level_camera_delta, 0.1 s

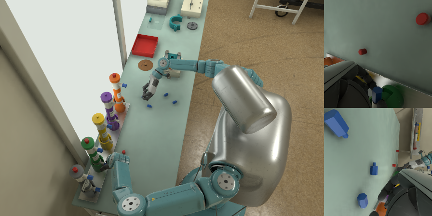R -84 1223 903, -71 71 -2, 2 0 -100, 14, tips 17 27 106, 17 67 108, 7 43 74. L -251 1194 455, -75 65 -9, -34 -50 -80, 10, tips 20 -30 105, 19 -64 107, 6 -45 64. Base. Camera 1254, 2 83 55, 100 -3 0

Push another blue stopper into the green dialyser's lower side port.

R500500500500500500499t500500500i500500500m500500500 L504500498500500500504t499503500i500497500m500502507 B500500500
